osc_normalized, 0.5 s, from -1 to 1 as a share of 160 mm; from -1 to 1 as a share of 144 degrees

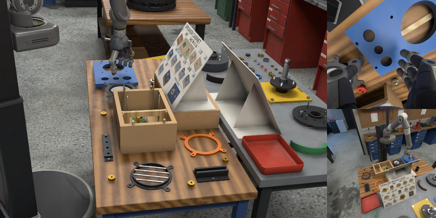R 519 20 902, 1 2 -100, 88 48 2, 96, tips 0 -60 176, 30 58 178, 0 59 178, -30 58 178. Base. Camera -520 -1633 1694, 56 68 -47, 79 -61 5

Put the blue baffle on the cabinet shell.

[0.058, 0.348, -0.130, -0.009, 0.000, 0.211, -0.26, 0.000, 0.000, 0.000, 0.000, 0.000, 0.000, 0.000, 0.000, 0.000, 0.000, 0.000, 0.000, 0.000, 0.000, 0.000]
